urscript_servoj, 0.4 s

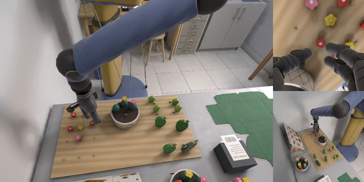R joints 81 42 126 109 64 -15 -25, 118 -798 85, 0 1 -100, -83 55 0, 24, tips 0 -24 176, 15 23 178, -15 23 178. Torso joints 895. Base. Camera 411 -1126 740, -15 65 -75, 96 28 4
servoj([1.4167, 0.7293, 2.1911, 1.8960, 1.1142, -0.2673, -0.4417])
rq_move(214)
set_thumb([0.000, -0.024, 0.176])
set_index([0.015, 0.023, 0.178])
set_middle([-0.015, 0.023, 0.178])
set_torso([0.895])
set_base([0.000, 0.000, 0.0000])

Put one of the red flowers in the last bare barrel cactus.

servoj([1.3664, 0.7413, 2.2439, 1.8554, 1.0958, -0.2930, -0.5039])
set_index([0.015, 0.022, 0.178])
